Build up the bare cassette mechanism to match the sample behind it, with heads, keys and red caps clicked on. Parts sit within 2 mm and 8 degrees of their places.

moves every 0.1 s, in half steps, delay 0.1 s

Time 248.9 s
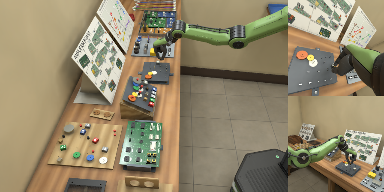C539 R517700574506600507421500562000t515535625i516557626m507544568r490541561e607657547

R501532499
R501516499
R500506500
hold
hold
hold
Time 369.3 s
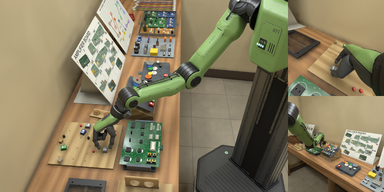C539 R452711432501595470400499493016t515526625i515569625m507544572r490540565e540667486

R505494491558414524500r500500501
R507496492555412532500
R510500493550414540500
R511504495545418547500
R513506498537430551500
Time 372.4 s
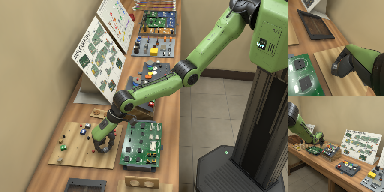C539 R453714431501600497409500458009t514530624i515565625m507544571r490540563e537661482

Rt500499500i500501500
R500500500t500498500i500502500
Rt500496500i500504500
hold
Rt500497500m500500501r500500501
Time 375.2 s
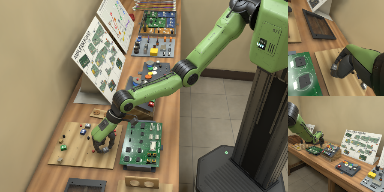C539 R453713430498600504414500449015t515526625i515568626m506543574r490540566e536660481

hold
Rt500505500i500494500
hold
Rt500505500i500494500
Rt500501500
Rt500505498i501494498m500500499
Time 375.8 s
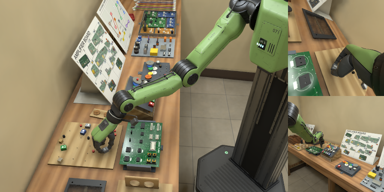C539 R453713430498600504414500449010t515529625i515563626m506544574r490540566e536660481

Rt500509497i501490496m500500497r500500497
Rt501511497i502489497
Ri501490497m500500497r500500497
Rm500500497r500500497
Rm500500497
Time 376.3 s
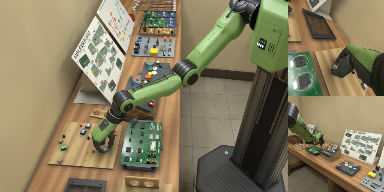C539 R453713431498600504414500449008t515529624i515562625m506544570r490540562e536660481

Rm500500497r500500497
R500498500
R500496500t501511497m500500497r500501497
R500490500
R500484500
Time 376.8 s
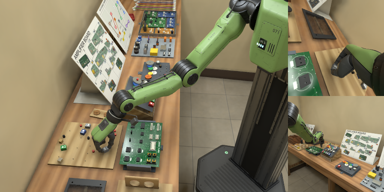C539 R453713431498600504414500449008t515529624i515562625m506544566r490541558e536660481

R500474500m500500497r500501498
R500462500
R500442500
R501422502
R500404504500502500500
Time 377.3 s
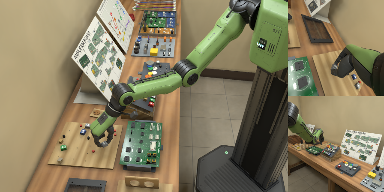C539 R453703431497600504414500449008t515530624i515562625m506544563r490542556e536660481

R498392505
R498384505500502500500
R499382507500502500500
R501388511499504498500
R498396514501504497500
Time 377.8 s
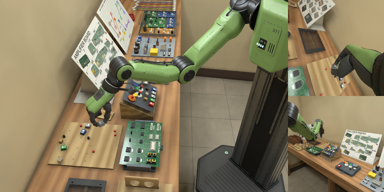C539 R453675432497600504413499450008t515530624i515562625m506544563r490542556e532655480

R498420523502506499500
R496454533500510500500
R498484532500510500500
hold
hold
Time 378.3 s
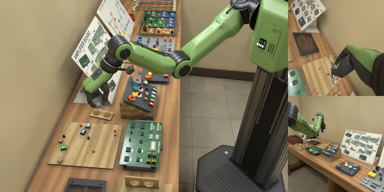C539 R452660439498600504410500456008t515530624i515562625m506544563r490542556e528650481

hold
R500500500
B497500497
B489500489
B477500478
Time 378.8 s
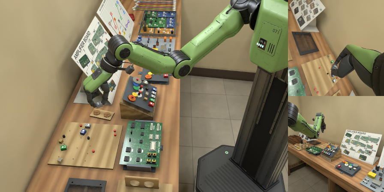C539 R452661441498600504410500457008t515530624i515562625m506544563r490542556e528650482

R505496506 B464501469
B453501463
B445501454
R503496501 B438502446
R501498502 B434502438
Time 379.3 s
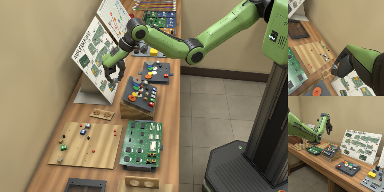C539 R470661486499600505403500475008t515530624i515562625m506544563r490542556e552650513

B432502435
B433502435
B437502435
B443502440
B450501448
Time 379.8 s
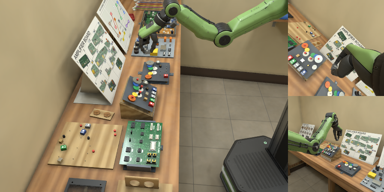C539 R502660533500600505400500496008t515530624i515562625m506544563r490542556e584650539

B460501458
R497502498 B471500469
B484500482
R492504497
R492504497
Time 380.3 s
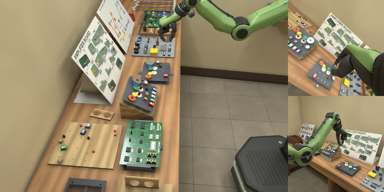C539 R523660555500600505400499507008t515530624i515562625m506544563r490542556e608650554

hold
hold
hold
hold
hold
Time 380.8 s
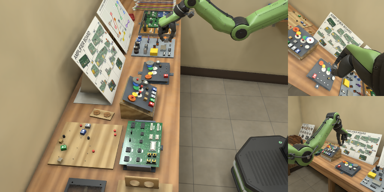C539 R522660555500600505400500507008t515530624i515562625m506544563r490542556e608650554

R498502499
hold
hold
R505500513500504500500
R509506528500510500500
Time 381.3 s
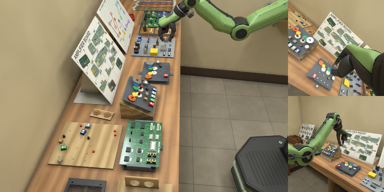C539 R522661556500600505400500508008t515530624i515562625m506544563r490542556e608650554

R509532533500510500500
R509562526500508500500
R507588517500506500500
R504598512500504500500
R503602509
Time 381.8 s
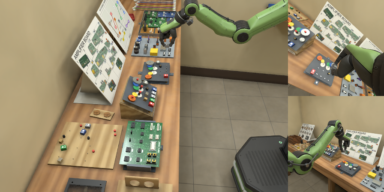C539 R524674561501600505401500514008t515530624i515562625m506544563r490542556e613656557

R503596507
R504582505
R500566503
R502550501
R502536501
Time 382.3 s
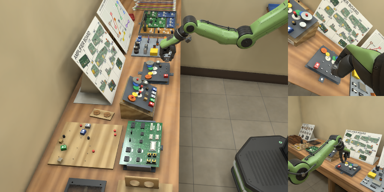C539 R524695563501600505401500515008t515530624i515562625m506544563r490542556e619663558

R502518501
R500504500
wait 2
R498510499
R497520498
R497532498500498500500
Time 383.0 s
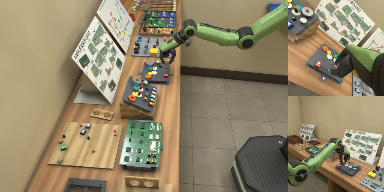C539 R524700563501600505401500515008t515530624i515562625m506544563r490542556e620665558

R498534499
R501532498
R500522500
R500512500
R500504500
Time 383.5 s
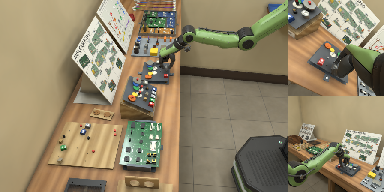C539 R524707563501600504401500514008t515530624i515562625m506544563r490542556e621665557

hold
hold
R500502500
R500506500
R502508501
R502508501
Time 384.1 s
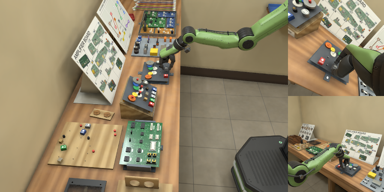C539 R524708563501600504401500514008t515530624i515562625m506544563r490542556e621665557

R500506500
R500506500
hold
hold
hold
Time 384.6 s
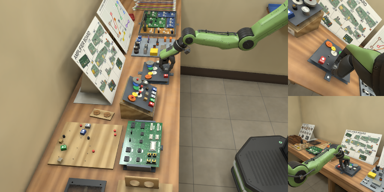C539 R524710563501600504401500514008t515530624i515562625m506544563r490542556e621666557

R500500500t500505499i501495499r500501500
R500502500t500499500i500499500r500500501
Rt500498500i500501500r500499500
R500498500t500497500i500503500r500499500
R500492500
R500486500
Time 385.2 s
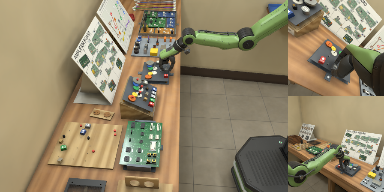C539 R524710563501600504401500514012t515527624i515564626m506544563r490542556e621666557

R500484500t500501500i500502500m500500503r500499503
R500484500t500505500i500494500m500500511r500499510
R500488500
Rt500505500i500493500
Rt500504500i501493500r500500502
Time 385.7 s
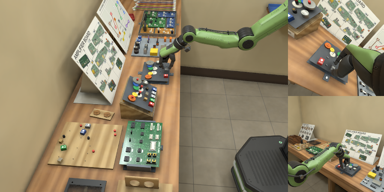C539 R524707563501600505401500514008t515530624i515562626m507543572r490540564e621665558

Rt500504500i501493500
Rt500504500i501493499
R500502500t500504500i501494499
Rt500504500
R500504500t500504500
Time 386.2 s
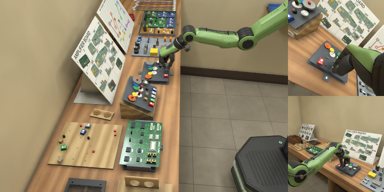C539 R524707563501600505401500514000t515536624i517552626m506544574r490540566e621665558

R500504500t500505500
R501506498t500505500
R501508498t500503499i500497499
R503512500t500508497i501491497m500500498r500500498
R503516500t501513495i502486495m500500497r500500497
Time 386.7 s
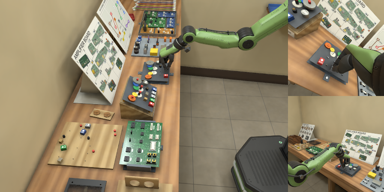C539 R524707563500600505401500514000t515540625i517552626m506544574r490540566e621665557

R503520500t502515494i503485494m500500497
R504524501m500500497r500500497
R504526501t502514495m500500497r500500497
Rt502514495m500500497
Rm500500497r500500497
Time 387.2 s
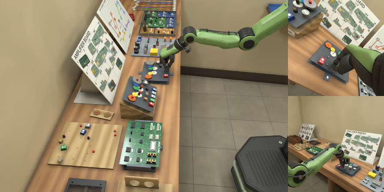C539 R524708562499600504401499514000t514542623i522547625m506544569r490540561e621666557

Rm500500497
Rm500500497r500501497
Rm500500497
Rm500500497r500501498
Rm500501498r500501498
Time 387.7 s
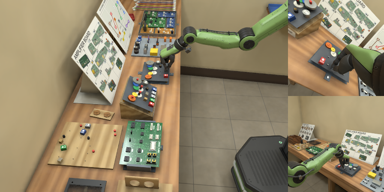C539 R524708562500600504401499514000t513542623i522547625m506544565r490541558e621666557

R499520504
R499514504r500501499
R497506505
R497500505r500501500
R498492503
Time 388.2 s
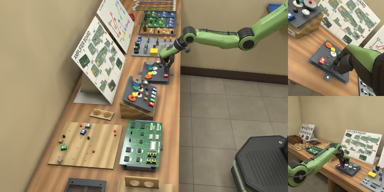C539 R524708563501600504401500514000t513543623i523547625m506545563r490543556e621666557

R500482503
R502468501t504503499i496496498m500499502r500499502
R504456505500502500500t504489501i495509501m500500506r500499505
R504440508500504500500t504480502i495521501m500499510r500497509
R508426510500506500500t505481502i497522501m500499509r500498508
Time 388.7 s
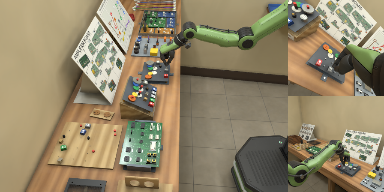C539 R525699564501600505401500515000t513537623i518553625m506544569r490541561e620665558

R511412512500506500500i497515500
R515404517500508500500i498506500
R518402523503508500500
R521406526503508500500
R526410533504506498500
